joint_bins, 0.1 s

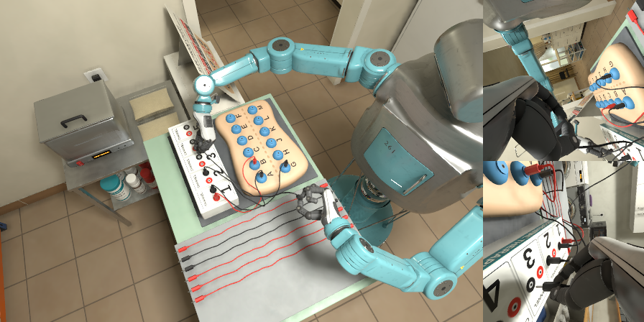R joints 86 58 -80 53 133 -61 -118, 634 -430 996, 60 0 -80, 6 100 5, 0, tips 14 35 124, 19 56 126, 7 45 63. L joints 62 12 -37 90 99 -75 -111, 491 -71 1106, 43 -78 -46, 85 51 -9, 1, tips 19 -34 107, 19 -55 107, 6 -45 63. Torso joints 304. Base. Camera 757 87 1896, -22 -39 -89, -83 56 -3

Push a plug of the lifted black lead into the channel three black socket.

127 128 128 128 128 128 127 1 128 128 128 128 128 128 128 128 128 129 127 128 126 130 126 126 0 128 128 128 128 128 128 128 128 128 128 128 128 128
